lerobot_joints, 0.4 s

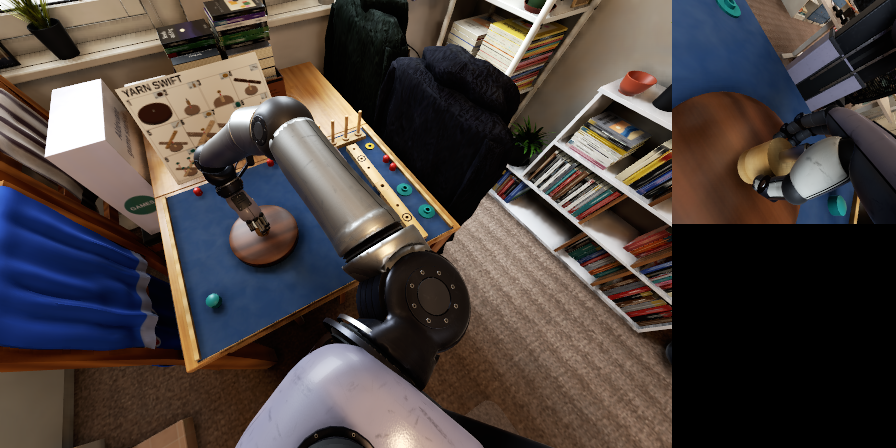R joints 106 19 23 63 -22 -85 -162, 475 -195 84, 0 1 -100, -98 18 0, 37, tips 13 14 104, 20 64 106, 5 63 106, -9 34 55. Torso joints 748. Base. Head -52 59. Camera 93 -54 665, 32 -40 -86, -78 -62 0
{"j1.pos": 106.1, "j2.pos": 19.2, "j3.pos": 23.2, "j4.pos": 63.1, "j5.pos": -22.4, "j6.pos": -85.1, "j7.pos": -161.8, "grip.pos": 46, "thumb_x.pos": 12.7, "thumb_y.pos": 14.2, "thumb_z.pos": 104.4, "index_x.pos": 19.8, "index_y.pos": 64.1, "index_z.pos": 105.6, "middle_x.pos": 5.5, "middle_y.pos": 63.5, "middle_z.pos": 105.5, "ring_x.pos": -8.6, "ring_y.pos": 34.2, "ring_z.pos": 55.1, "t1.pos": 747.8, "forward.pos": 0.0, "left.pos": 0.0, "turn_left.pos": 0.0, "pan.pos": -51.7, "tilt.pos": 59.2}

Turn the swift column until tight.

{"j1.pos": 106.3, "j2.pos": 22.1, "j3.pos": 23.0, "j4.pos": 63.8, "j5.pos": -17.2, "j6.pos": -82.1, "j7.pos": -153.2, "grip.pos": 24, "thumb_x.pos": 12.8, "thumb_y.pos": 16.3, "thumb_z.pos": 104.4, "index_x.pos": 19.8, "index_y.pos": 56.9, "index_z.pos": 105.6, "middle_x.pos": 5.5, "middle_y.pos": 61.0, "middle_z.pos": 104.4, "ring_x.pos": -8.6, "ring_y.pos": 34.2, "ring_z.pos": 55.2, "t1.pos": 747.8, "forward.pos": 0.0, "left.pos": 0.0, "turn_left.pos": 0.0, "pan.pos": -51.7, "tilt.pos": 59.1}
